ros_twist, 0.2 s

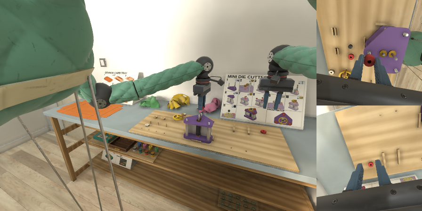R 687 -566 192, 0 0 -100, 4 100 0, 29. L 682 -273 157, 0 0 -100, -98 21 0, 24. Base. Camera -77 -389 458, 84 41 -36, 42 -91 -5

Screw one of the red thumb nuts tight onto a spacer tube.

right_twist: {linear: {x: 0.000, y: 0.000, z: 0.000}, angular: {x: 0.00, y: 0.00, z: 0.00}}
right_gripper: {position: 0.029}
left_twist: {linear: {x: -0.002, y: -0.004, z: -0.073}, angular: {x: 0.00, y: 0.00, z: 0.00}}
left_gripper: {position: 0.001}
cmd_vel: {linear: {x: 0.000, y: 0.000}, angular: {z: 0.00}}
